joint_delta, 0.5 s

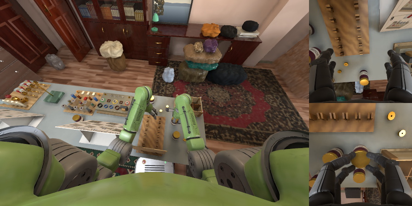R joints -7 -38 79 53 38 -116 51, 421 -159 123, 0 0 -100, 99 -10 0, 24, tips 20 -18 145, 18 22 146, -18 21 146, -18 -21 146. L joints -20 -10 38 85 118 150 34, 437 66 167, 0 0 -100, 25 97 0, 126, tips 18 74 147, 18 -74 147, -18 -74 147, -18 74 147. Torso joints 834. Base. Camera 101 1 870, 52 1 -85, 2 -100 0

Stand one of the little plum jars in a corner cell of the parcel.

R505476580526575373570485t498519491i500470486m500471487r500531485 L500498507498495506495500m500500500r500500500 T498 B500500500
